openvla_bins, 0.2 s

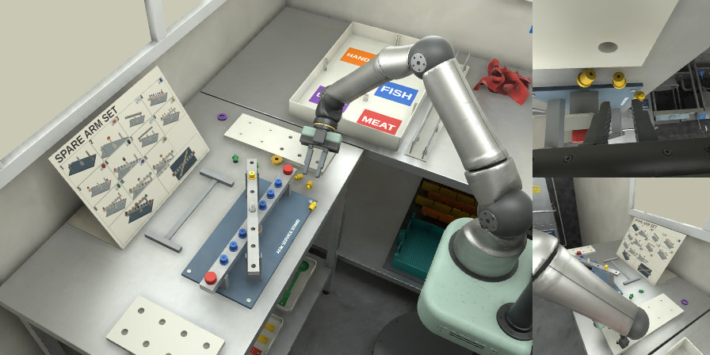R 129 -16 1446, -29 95 -11, 94 25 -23, 25. Camera 1089, 0 -68 -73

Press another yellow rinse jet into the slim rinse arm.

128 128 129 129 128 129 58
